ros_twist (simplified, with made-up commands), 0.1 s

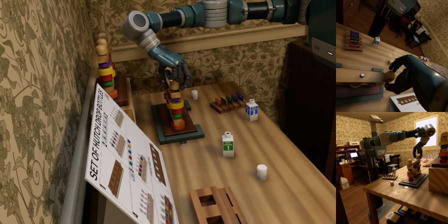R 587 -25 181, 1 2 -100, -90 43 0, 41, tips 15 19 125, 24 75 126, 6 74 125, -10 40 66, -22 39 60. Base. Camera 712 920 572, -9 -89 -45, -98 15 -10

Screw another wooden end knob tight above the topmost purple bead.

twist: {linear: {x: 0.000, y: 0.000, z: 0.000}, angular: {x: 0.00, y: 0.00, z: 0.00}}
gripper: {position: 0.041}
thumb: {thumb_x: 0.000, thumb_y: 0.000, thumb_z: 0.000}
index: {index_x: 0.000, index_y: 0.000, index_z: 0.000}
middle: {middle_x: 0.000, middle_y: 0.000, middle_z: 0.000}
ring: {ring_x: 0.000, ring_y: 0.000, ring_z: 0.000}
little: {little_x: 0.000, little_y: 0.000, little_z: 0.000}
cmd_vel: {linear: {x: 0.000, y: 0.000}, angular: {z: 0.00}}
